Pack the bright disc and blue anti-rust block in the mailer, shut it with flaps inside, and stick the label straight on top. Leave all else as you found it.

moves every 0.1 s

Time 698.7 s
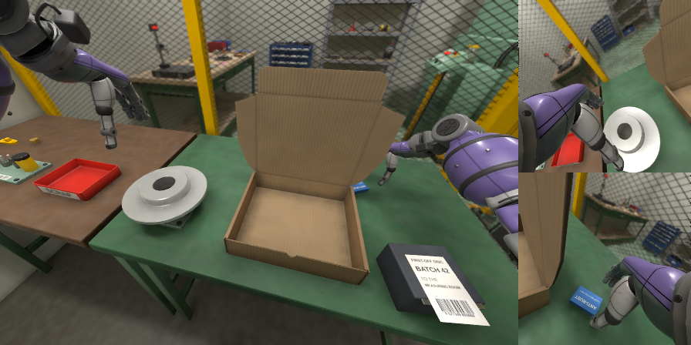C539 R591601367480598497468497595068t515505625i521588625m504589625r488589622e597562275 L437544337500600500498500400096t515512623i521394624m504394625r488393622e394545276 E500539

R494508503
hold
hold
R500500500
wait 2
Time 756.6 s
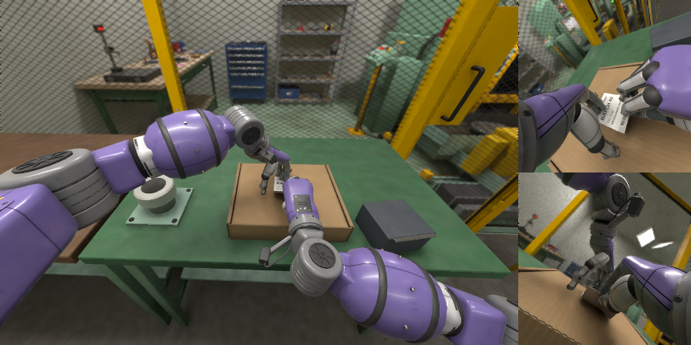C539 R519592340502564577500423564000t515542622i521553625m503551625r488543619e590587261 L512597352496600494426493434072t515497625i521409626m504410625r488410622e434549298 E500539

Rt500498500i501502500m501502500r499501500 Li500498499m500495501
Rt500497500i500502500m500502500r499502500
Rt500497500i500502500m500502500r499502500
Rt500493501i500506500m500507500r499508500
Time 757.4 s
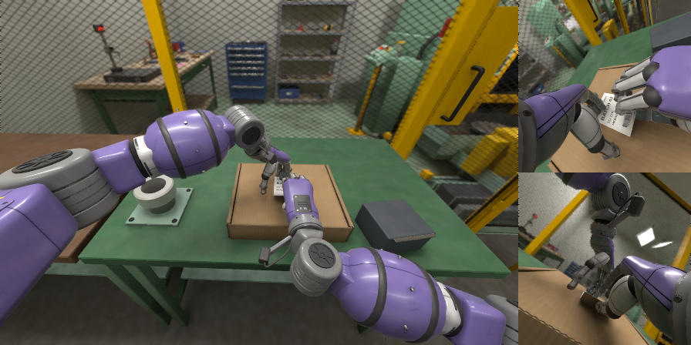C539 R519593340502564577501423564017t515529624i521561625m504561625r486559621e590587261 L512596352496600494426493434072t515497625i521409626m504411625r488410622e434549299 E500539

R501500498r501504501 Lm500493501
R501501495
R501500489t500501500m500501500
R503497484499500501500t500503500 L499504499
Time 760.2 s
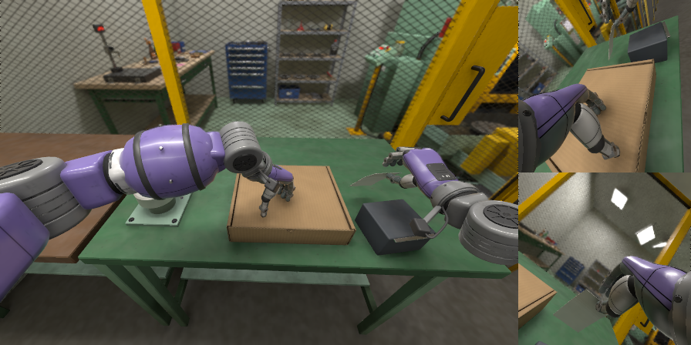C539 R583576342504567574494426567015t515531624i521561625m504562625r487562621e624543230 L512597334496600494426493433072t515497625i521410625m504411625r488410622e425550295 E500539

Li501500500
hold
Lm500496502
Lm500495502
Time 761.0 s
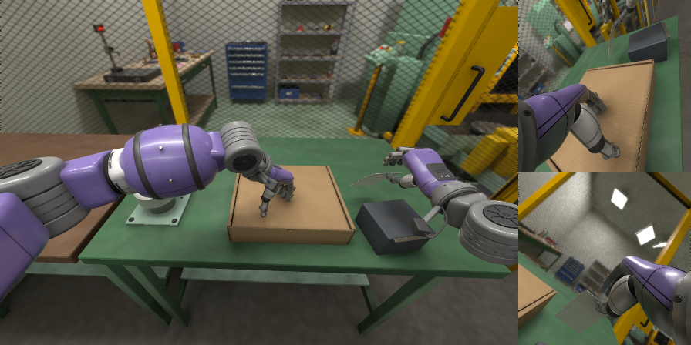C539 R582576342504567574494426567019t515530624i521563625m504563625r487564621e624543230 L512597333496600494426493433074t515498625i521408625m504411625r488408622e425550295 E500539

R502498501t500486500i500514500m500514500r501512500 L500497500t500513499i500487500m501477500r500489500
R504496500t500483500i500517500m500516500r501513500 L499488500t500512498i500488499m501473498r500488500
R506494500t500482500i500517500m500517500r500515500 L496479501m500480496
R507493500t500482500i500517500m500517500r500517500 L486475502500498500500m500500499r500495500
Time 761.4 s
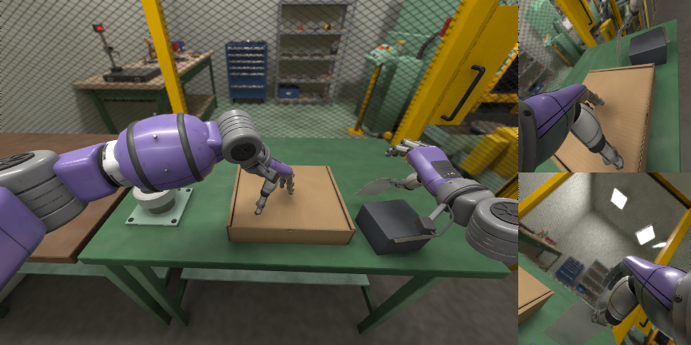C539 R584574342504567574494426567060t515509625i521584625m504584625r488581622e624542229 L510591333495600493426492433096t515511623i521395625m505382623r488394622e424548296 E500539

R507493500t500482500i500517500m500517500r500520500 L474477503500495500500m499509502
R506493499t500483499i500516500m500517500r500517500 L462482503499492500500m499510502e472488489
R506494500t500487498i500511499m500514500r500513500 L455485504499491500500m500505501e467489485
R504496500i500507498r500508500 L450486504500490500500m500502500e465491481
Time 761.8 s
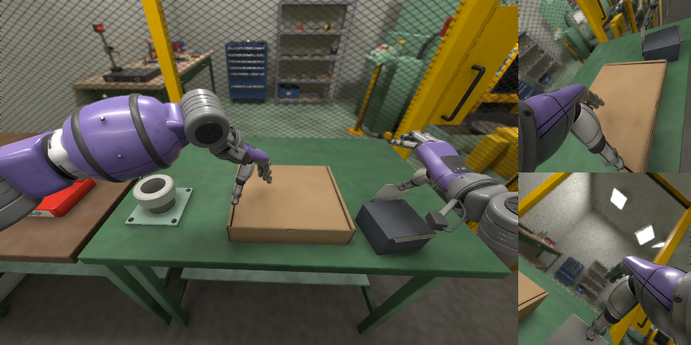C539 R587572342504567574494426567096t515489623i521602625m504604625r488603622e625539228 L494584335496600492434492425096t515512623i521396625m504393625r488393622e414543292 E500539

R503498500r500506500 L450487504500490500500e468492480
Rt500499500 L450486505500490500500
L450487505500491500500
R500500500 L451487504499491501500
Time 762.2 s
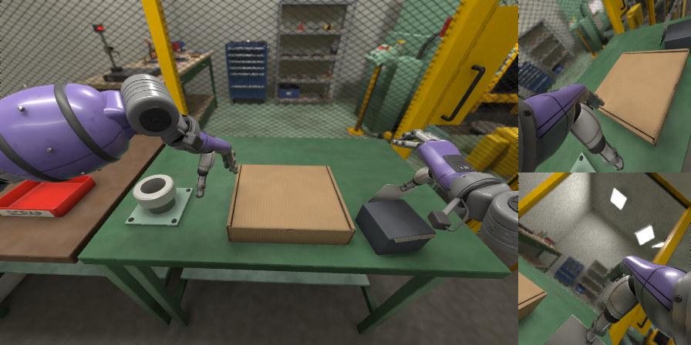C539 R587571342504567574494426567096t515487623i521601626m504606625r488607622e625538227 L472577337497600492446492416096t515512623i521396625m504393625r488393622e397540280 E500539

L455488504499491501500
L465491503500493500500
L476493502500495500500
L489497501
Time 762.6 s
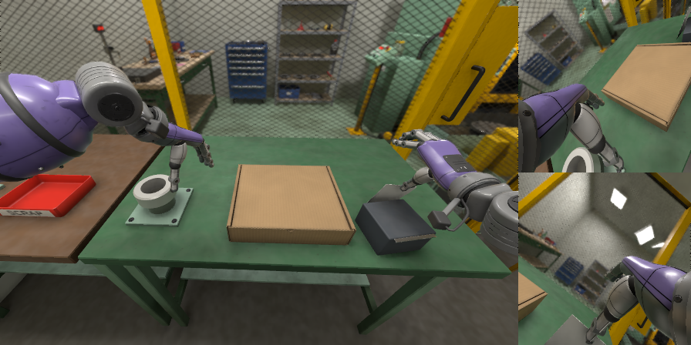C539 R587571342504567574494426567096t515488623i521601626m504606625r488607622e625538227 L461574338498600492453492412096t515512623i521396625m504393625r488393622e393539276 E500539

hold
hold
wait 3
L500500500
R500500499
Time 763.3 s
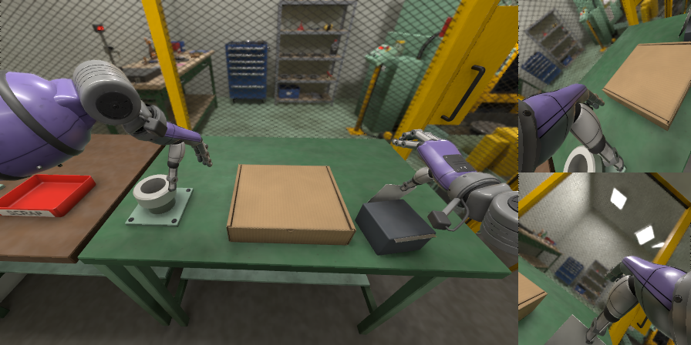C539 R587571342504567574494426567096t515488623i521601626m504606625r488607622e625538227 L461574339498600491453491412096t515512623i521396625m504393625r488393622e392539276 E500539

hold
hold
hold
hold
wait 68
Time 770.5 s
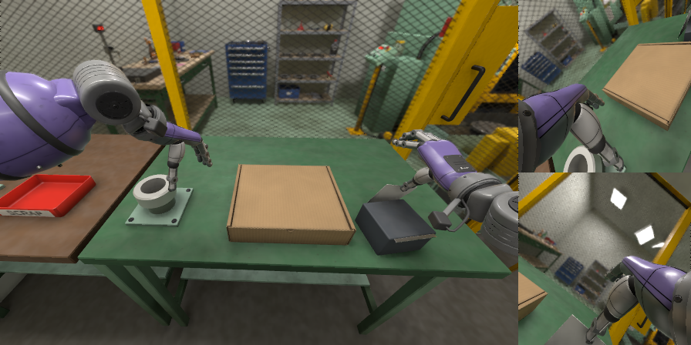C539 R587571341504567574494426567096t515488623i521601626m504606625r488607622e625538227 L461574339498600491453491412096t515512623i521396625m504393625r488393622e392539276 E500539

hold
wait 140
R500499500t500504501i500501500m500497500r500497500
R499499500t500509502i500495500m500492500r500492500
R499499500501500501500t500513501i500491499m500488500r500488500
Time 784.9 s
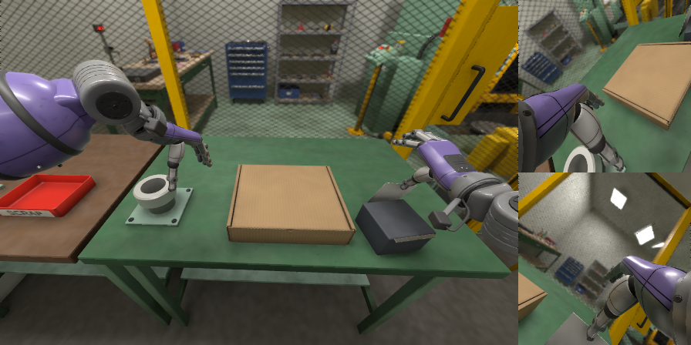C539 R587571341504567574495426567091t515493624i521597626m504600625r488601622e625538227 L461574339498600491453491412096t515512623i521396625m504393625r488393622e392539276 E500539

R498498500t500512500i500490499m500488500r500489500
R498498500502500501500t500508500i500491499m500488500r500489500
R497497500502501500500i500488500m500488500r500489500
R496498500502501500500t500503498i500487500m500488500r500489500
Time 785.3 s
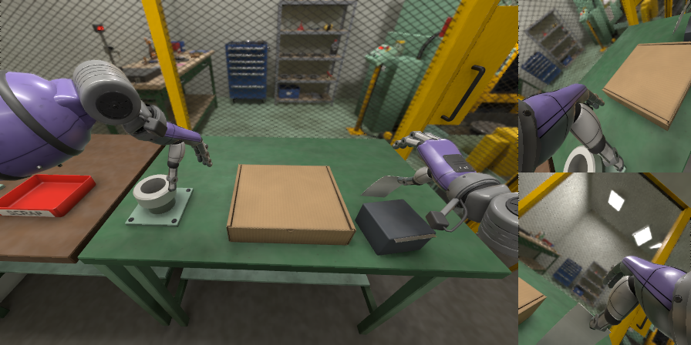C539 R586570341504565576496424565065t515504625i521583625m504584625r488586622e625538227 L461574339498600491453491412096t515512623i521396625m504393625r488393622e392539276 E500539

R496497500503501500500t500509499i500487500m500488500r500489500
R497497500503500501500t500511500i500488500m500488500r500488500
R497497500503500501500t500512500i500489500m500488500r500488500
R497497500503500501500t500511500i500496500m500490500r500487500
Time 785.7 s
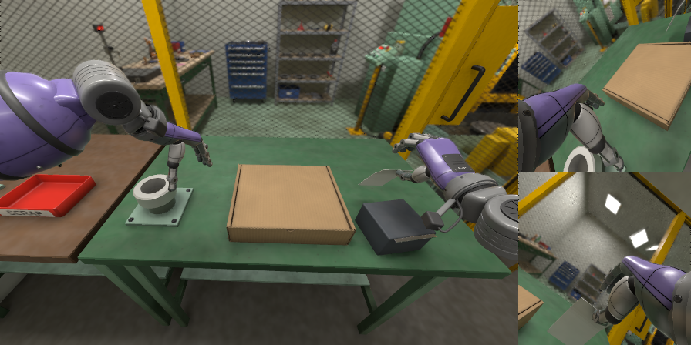C539 R585569341504561579497421562037t515516624i521568625m504569625r488571622e624539228 L461574339498600491453491412096t515512623i521396625m504393625r488393622e392539276 E500539

R496498500t500511500i500496500m500495500r500494500
R496498500502501501500t500510500i500497500m500497500r500495500
R497497500503501501500t501503500m500498500
R497497500503501500500t502516496i500489497m500493498
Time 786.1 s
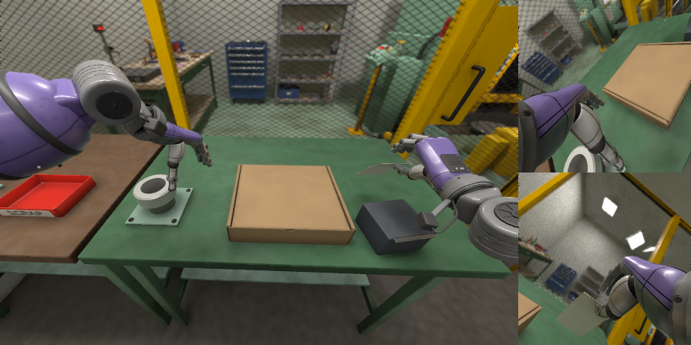C539 R583567342504559581498419559023t515526624i521565625m504564625r488565622e624540229 L461574339498600491453491412096t515512623i521396625m504393625r488393622e392539276 E500539

R497497500503500500500t503530488i499481493m500490496
R496497500t503531487i499480493m501488496r500495500
R494497501502501501500t498489504i500509503m500505502r500500499
R490498501502501501500t498482507i501513504m500509503
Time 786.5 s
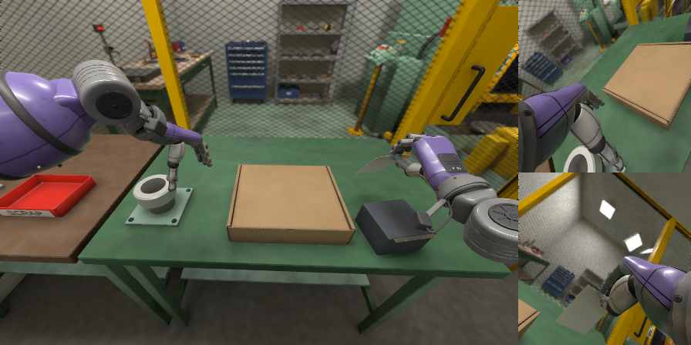C539 R581566342504556583499417556004t516539621i521557624m504559624r488563621e624542229 L461574339498600491453491412096t515512623i521396625m504393625r488393622e392539276 E500539

R485499502502501501500t498479507i501514504m500510503r500503500
R478499503t499486503i500504501m500503501
R472499503501500501500
R468500504t500497500e491522522
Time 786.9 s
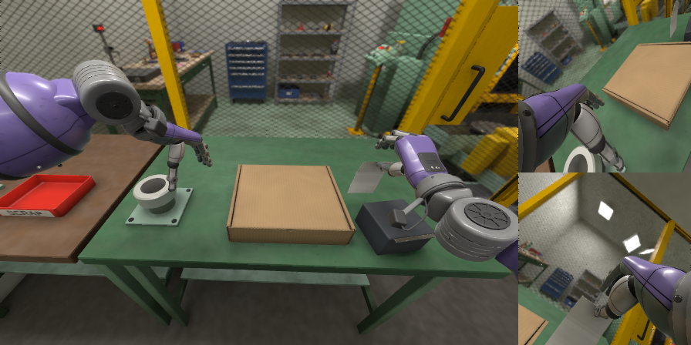C539 R572566343504555584500416555029t514521626i521565626m504565626r488565622e622549234 L461574339497600491453491412096t515512623i521396625m504393625r488393622e392539276 E500539

R465501504500501501500t501501500i500499500e489524525
R464501505500501501500t501503499i500499500
R464501505t501505499
R463502504500500501500t500505499
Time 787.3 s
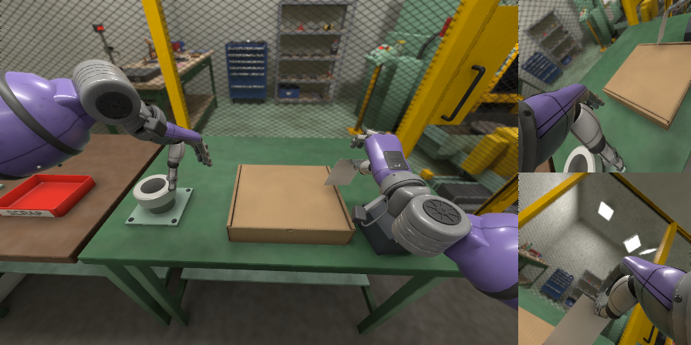C539 R557566345504555584502416555025t515525625i521564626m504565626r488565622e617559245 L461574338497600491453491412096t515512623i521396625m504393625r488393622e392539276 E500539

R464502504t500504499
R463502504t500504499
R464502504499501500500t500503499
R464503504
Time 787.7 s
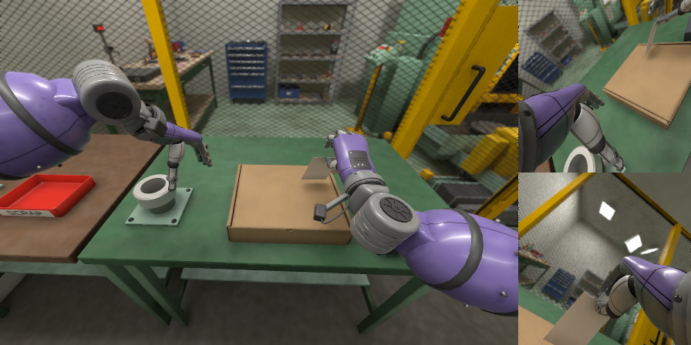C539 R542567347504556583503417555021t515529624i521564626m504565626r488565622e608569256 L461574338497600491453491412096t515512623i521396625m504393625r488393622e392539276 E500539

R465502504499500500500t500502500
R465503504499500500500t500501500
R466503503499500500500
R471502503499500500500
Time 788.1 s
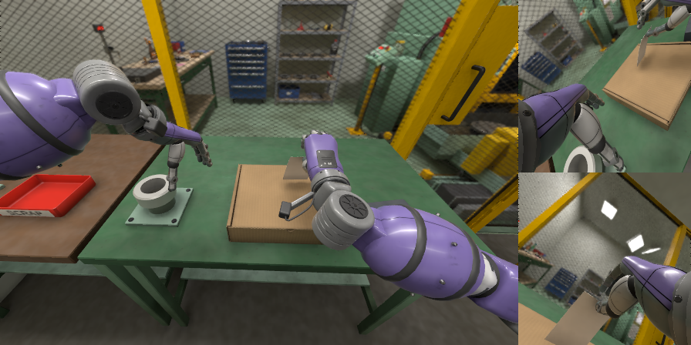C539 R527568349505557582503418557019t515530624i521564626m504565626r488565622e593577268 L461574338497600491453491412096t515512623i521396625m504393625r488393622e392539276 E500539

R476502502e480505515
R485501502
R490501501t500499500
R495500500499500501500
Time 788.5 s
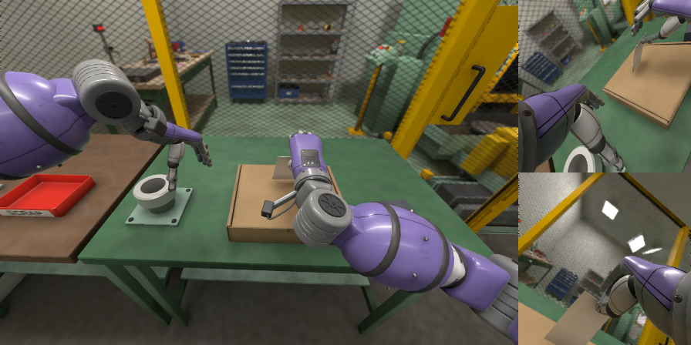C539 R522569350505557582503418557020t515530624i521564626m504565626r488565622e590578270 L461574338497600491453491412096t515512623i521396625m504393625r488393622e392539276 E500539

hold
R500500500
hold
hold
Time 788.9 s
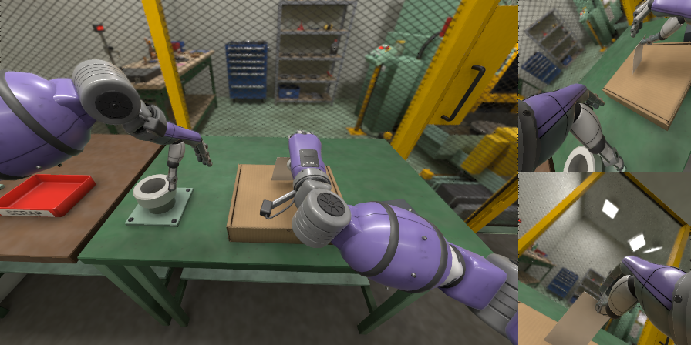C539 R522569350504558582503418557020t515529624i521564626m504565626r488565622e589578271 L461574338498600491453491412096t515512623i521396625m504393625r488393622e392539276 E500539

hold
hold
hold
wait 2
Rt500499501
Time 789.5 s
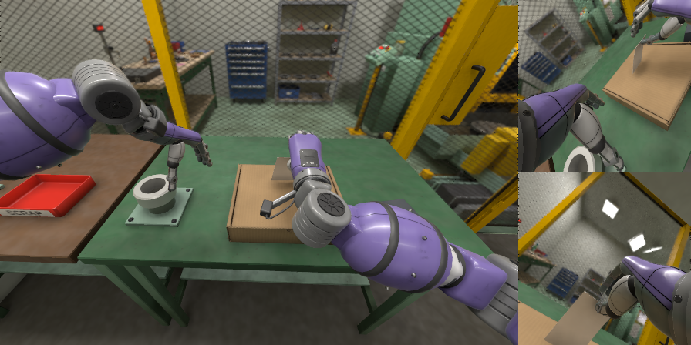C539 R522569350504558582503418557020t515529624i521564626m504565626r488565622e589578271 L461574338498600491453491412096t515512623i521396625m504393625r488393622e392539276 E500539

hold
hold
hold
Rt500501500
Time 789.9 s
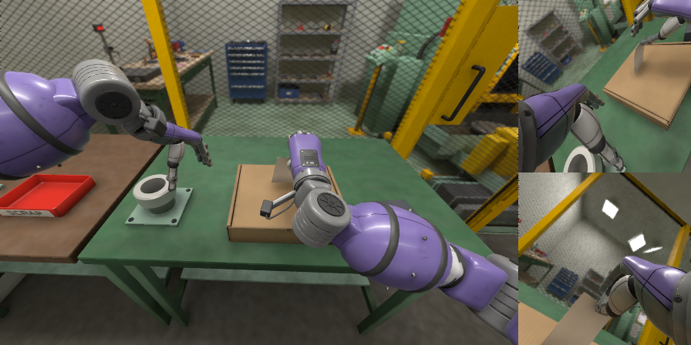C539 R522569350504558582503418557021t515528625i521564626m504565626r488565622e589578271 L461574338498600491453491412096t515512623i521396625m504393625r488393622e392539276 E500539

hold
hold
Rt500501499
hold
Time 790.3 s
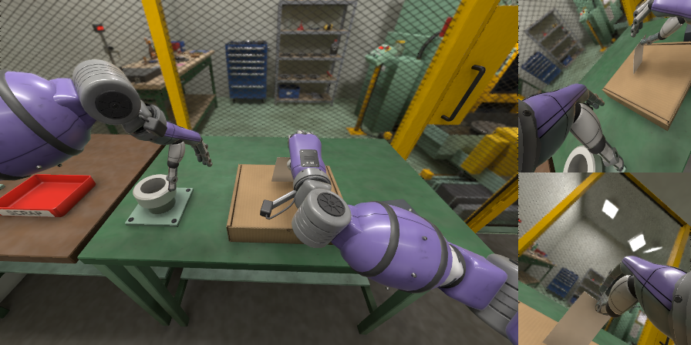C539 R522569350504558582503418557020t515530625i521564626m504565626r488565622e589578271 L461574338498600491453491412096t515512623i521396625m504393625r488393622e392539276 E500539

hold
hold
hold
Rt499499500
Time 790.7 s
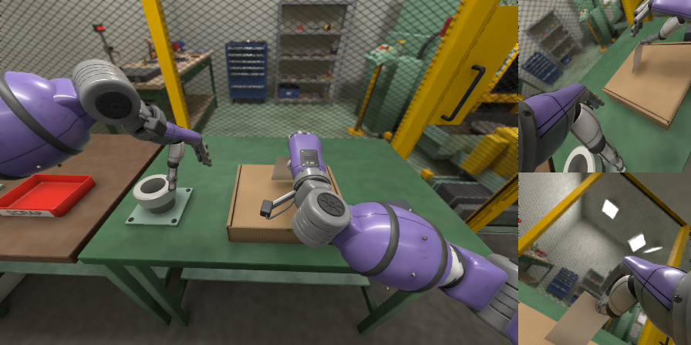C539 R522569350504558582503418557020t515530624i521564626m504565626r488565622e589578271 L461574338498600491453491412096t515512623i521396625m504393625r488393622e392539276 E500539

hold
hold
hold
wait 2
Rt501500500
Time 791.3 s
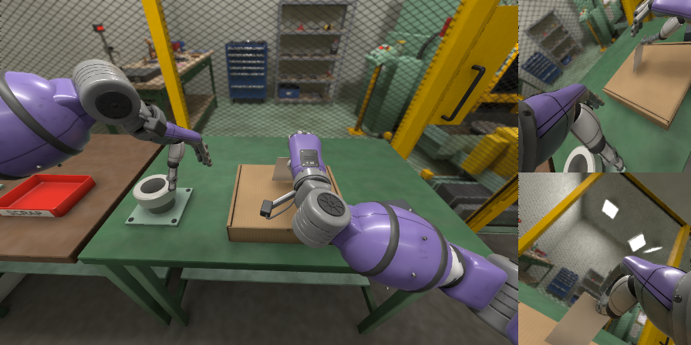C539 R522569350504558582503418557021t514529624i521564626m504565626r488565622e589578271 L461574338498600491453491412096t515512623i521396625m504393625r488393622e392539276 E500539

hold
hold
hold
hold
hold
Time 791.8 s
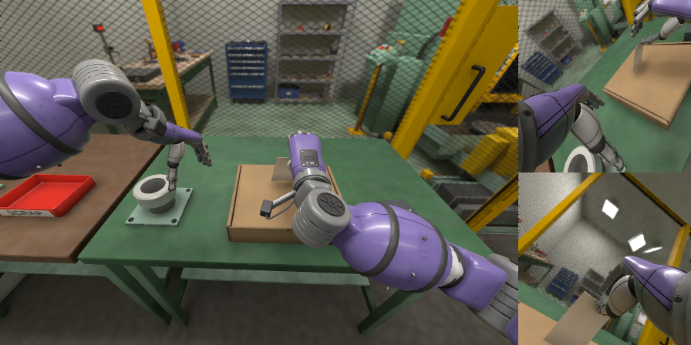C539 R522569350504558582503418557021t515529624i521564626m504565626r488565622e589578271 L461574338498600491453491412096t515512623i521396625m504393625r488393622e392539276 E500539

hold
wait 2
Rt500500501
hold
hold
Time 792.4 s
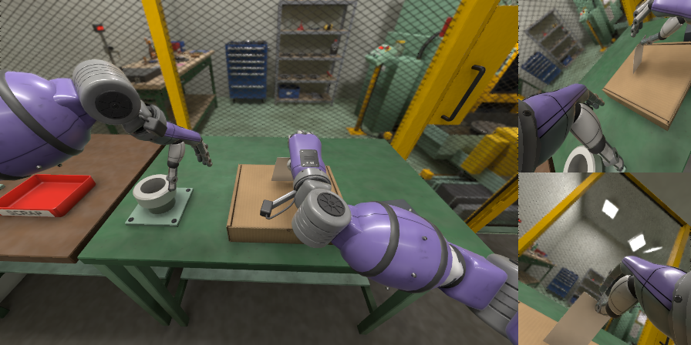C539 R522569350504558582503418557021t515529625i521564626m504565626r488565622e589578271 L461574338498600491453491412096t515512623i521396625m504393625r488393622e392539276 E500539

Rt500501500
hold
hold
hold
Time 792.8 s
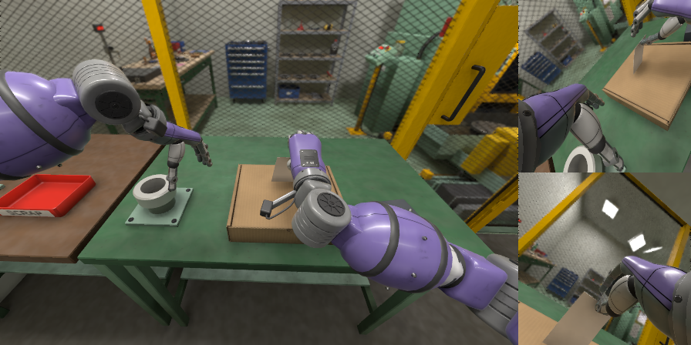C539 R522569350504558582503418557020t515529625i521564626m504565626r488565622e589578271 L461574338498600491453491412096t515512623i521396625m504393625r488393622e392539276 E500539

Rt500500499
hold
hold
hold
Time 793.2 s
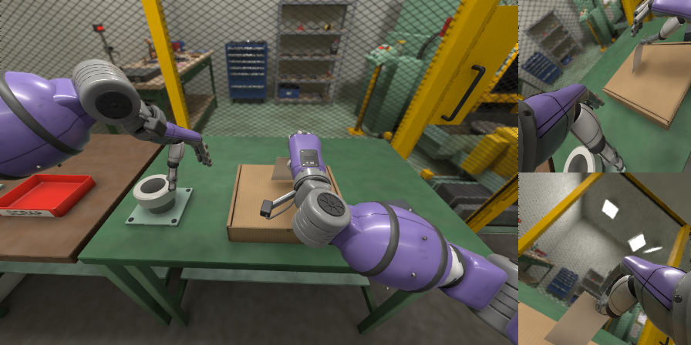C539 R522569350504558582503418557020t515530624i521564626m504565626r488565622e589578271 L461574338498600491453491412096t515512623i521396625m504393625r488393622e392539276 E500539

hold
Rt499500500
hold
hold
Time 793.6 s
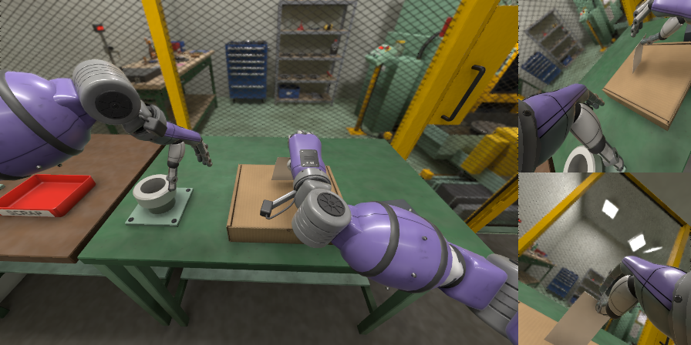C539 R522569350504558582503418557020t515529624i521564626m504565626r488565622e589578271 L461574338498600491453491412096t515512623i521396625m504393625r488393622e392539276 E500539

hold
hold
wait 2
Rt501500501
hold
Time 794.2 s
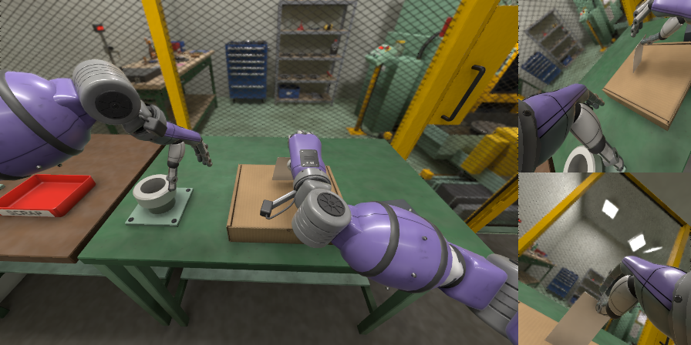C539 R522569350504558582503418557020t514529624i521564626m504565626r488565622e589578271 L461574338498600491453491412096t515512623i521396625m504393625r488393622e392539276 E500539

hold
hold
hold
hold
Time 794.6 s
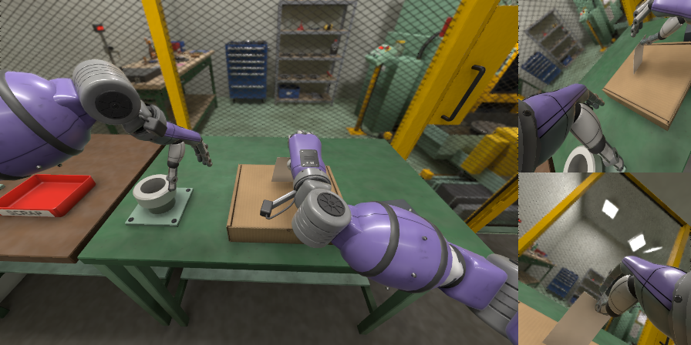C539 R522569350504558582503418557020t515529625i521564626m504565626r488565622e589578271 L461574338498600491453491412096t515512623i521396625m504393625r488393622e392539276 E500539

Rt500500499
hold
hold
Rt500499500
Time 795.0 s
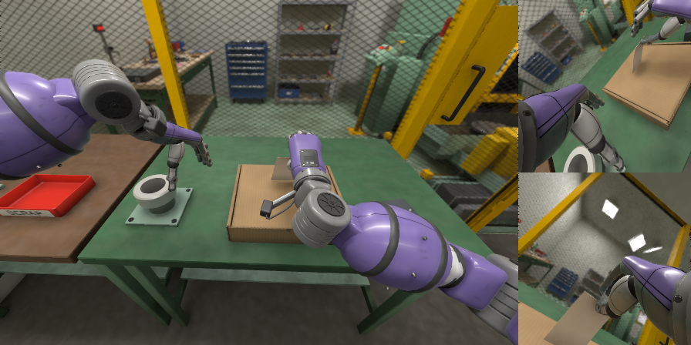C539 R522569350504558582503418557020t515530624i521564626m504565626r488565622e589578271 L461574338498600491453491412096t515512623i521396625m504393625r488393622e392539276 E500539

Lt500496501i500501500m500502500r500501500
R500500501500500499500 L500501501t500489502i500507501m500507500r500507500
R499500502500501499500 L501501501500501500500i500511500m500512500r500512500
R497499504500502498500 L503503503500503500500m500512500r500511500
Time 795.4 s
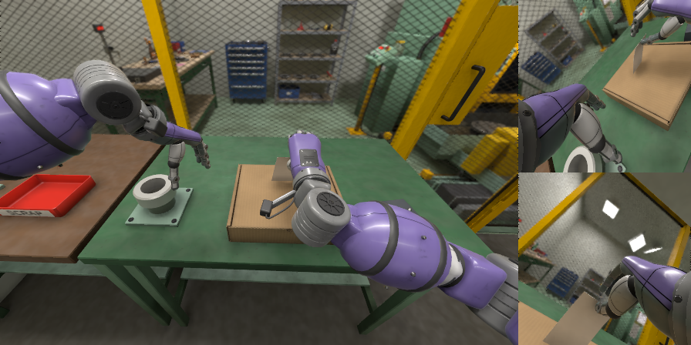C539 R522569350505558582503418557021t515529624i521564626m504565626r488565622e589578271 L461574339497600491453491412086t515503625i521405627m504400625r488400622e393539276 E500539

R496499505500504497500 L505504505500505500500t500496500i500504498m500505500r500504500
R496499507500505497500t499500500 L506505506500506500500t500497500i500500499m500505500r500504500e505499505
R496499508500505497500 L507506506500507500500t500497500i500501500r500504500
R496499506500504497500 L507506506500507500500t500495500i500504500m500502500
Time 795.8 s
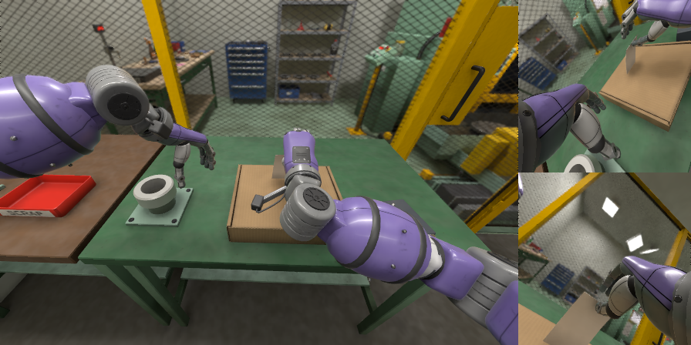C539 R521569353512557581503418557021t515529624i521564626m504565626r488565622e584578274 L463577341497600492446491416075t515499625i521409625m504409625r488408622e395539278 E500539

R497500504500504497500 L507507506500506500500t500501500i500501500r499500500
L506505507501506500500t500497500i500502500m500502500r500501500
R499500501 L507505506501506500500t500500499i500499500m500501500
R500500501 L507505506500506500500t500499500r500501500
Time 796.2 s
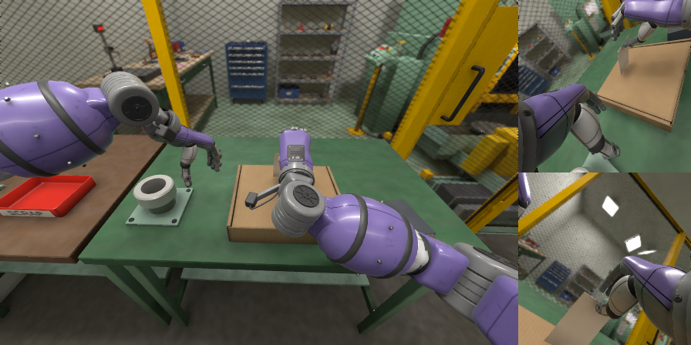C539 R520569354517557581503418557021t514529624i521564626m504565626r488565622e581579276 L466579344496600492438491422070t515496625i521411625m504410625r488409622e397541280 E500539

Rt501501501 L507505506500507500500
L506505507500507500500
Rt501501500 L506505506500506500500
L507505506500506500500
